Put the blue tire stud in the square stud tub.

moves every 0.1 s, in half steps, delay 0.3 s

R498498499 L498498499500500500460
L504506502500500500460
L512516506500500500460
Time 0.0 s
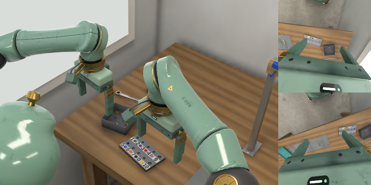C539 R515669409500600500431500572110e540623341 L473674454500600500431500573110e403637462

L524532515500500500460
L535548520500500500460
L541562525500500500486
L546572528
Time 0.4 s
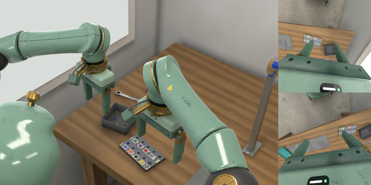C539 R515669409500600500431500572110e540623341 L476677456500600500431500573038e405639463

L546578528
L543582526
L539584525
L536586523
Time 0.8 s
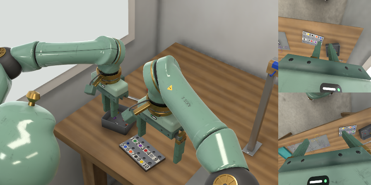C539 R515669409500600500431500572110e540623341 L485693462499600499431500573024e414648465

L531586518
L522582514
L513568509
L507550504
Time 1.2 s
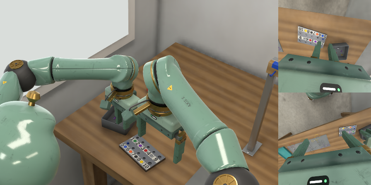C539 R515669409500600500431500572110e540623341 L493711467499600499431500573024e421660465

L503528499
L501510498
hold
hold
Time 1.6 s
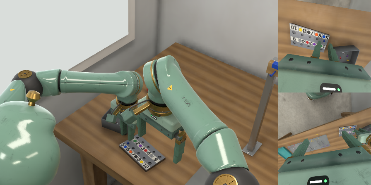C539 R515669409500600500431500572110e540623341 L495723468500600499431500573024e423666464

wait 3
L498496499
hold
hold
L501502498
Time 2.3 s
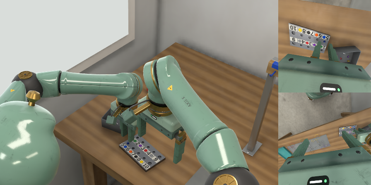C539 R515669409500600500431500572110e540623341 L495723468500600500431500573024e423666464

L501510498
L503518499503500499500
L502520501
L500520500
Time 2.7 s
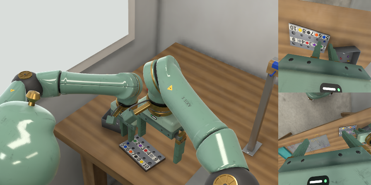C539 R515669409500600500431500572110e540623341 L496724468500600500431500573024e423667464

L500516500
L500512500
L498510499
L498508499
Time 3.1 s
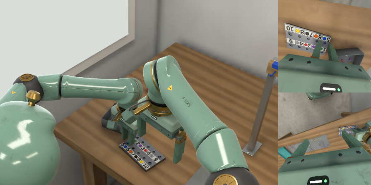C539 R515669409500600500431500572110e540623341 L496728468500600501431500573024e423669464

hold
hold
L500498500500500500476
hold
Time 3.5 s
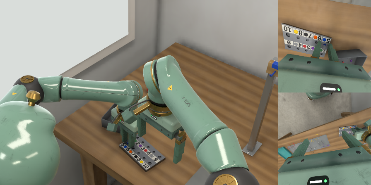C539 R515669409500600500431500572110e540623341 L496730468500600501431500573024e423670464

hold
hold
hold
hold
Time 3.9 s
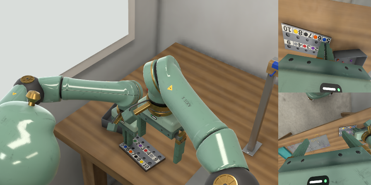C539 R515669409500600500431500572110e540623341 L496730469500600501431500573004e423670464

L499494497
L498488499
L497474501
L498458504
L495442518
L488436537
L481444560
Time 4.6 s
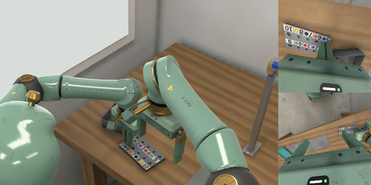C539 R515669409500600500431500572110e540623341 L496726469500600501431500573004e423667464

R500500500 L474462577
L473486583
L476504578
L482518558
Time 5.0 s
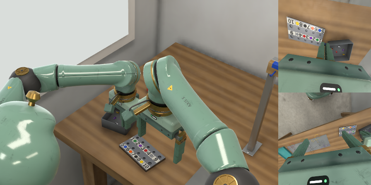C539 R515669409500600500431500572110e540623341 L493714479500600500431500573004e421662465

L486522536
L494514517
hold
hold
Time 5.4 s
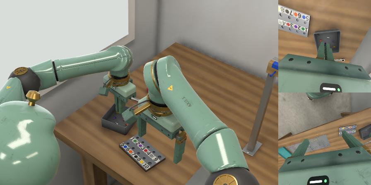C539 R515669409500600500431500572110e540623341 L488716493500600500431500573004e421664465

hold
L501514503
L504528505
L504538505
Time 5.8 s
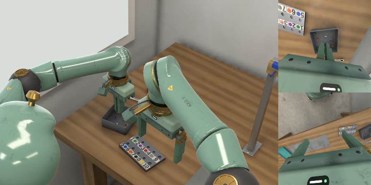C539 R515669409500600500431500572110e540623341 L488717495500600501431500573004e421665465

L505540503
L502538501
L500530500
L500522500
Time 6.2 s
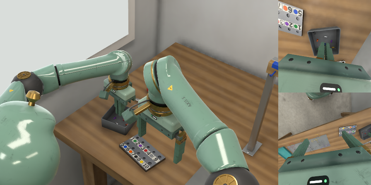C539 R515669409500600500431500572110e540623341 L489723496500600500431500573004e423669464

L500512500
L500506500
hold
hold
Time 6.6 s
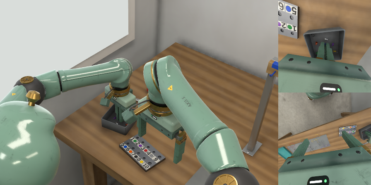C539 R515669409500600500431500572110e540623341 L489730496500600500431500573004e423671464

hold
L498498499500500500510
hold
hold
hold
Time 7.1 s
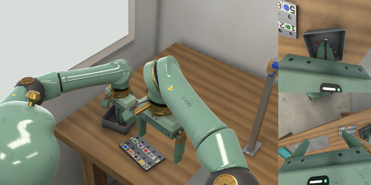C539 R515669409500600500431500572110e540623341 L489730496500600501431500573004e423672464

L501492498
L499480497
L499462497
L498442499
L500428500
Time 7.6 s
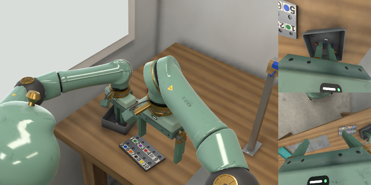C539 R515669409500600500431500572110e540623341 L489729496500600500431500573014e423671464

L500420500
L499424497500500500540
L499438497500500500540
L498462499499500502540
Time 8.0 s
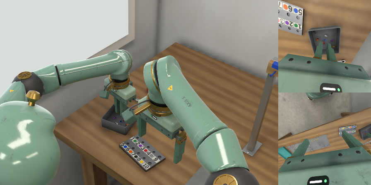C539 R515669409500600500431500572110e540623341 L489716496500600501431500573014e423664464

L500484500499500502540
L500496500500500500538
hold
hold
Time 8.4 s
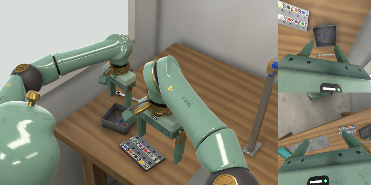C539 R515669409500600500431500572110e540623341 L489705496500600500431500573086e424659464

hold
hold
hold
hold
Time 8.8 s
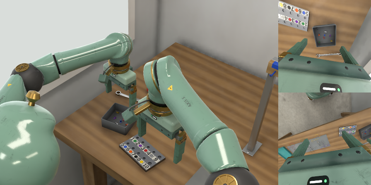C539 R515669409500600500431500572110e540623341 L489705496500600501431500573110e424659464

hold
hold
hold
hold
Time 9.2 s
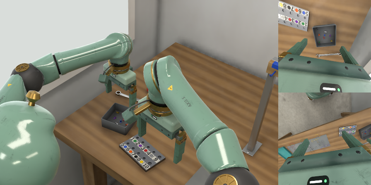C539 R515669409500600500431500572110e540623341 L489705496500600500431500573110e424659464

hold
hold
hold
hold
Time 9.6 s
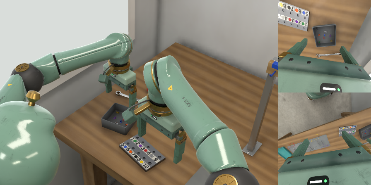C539 R515669409500600500431500572110e540623341 L489705496500600500431500573110e424659464

done
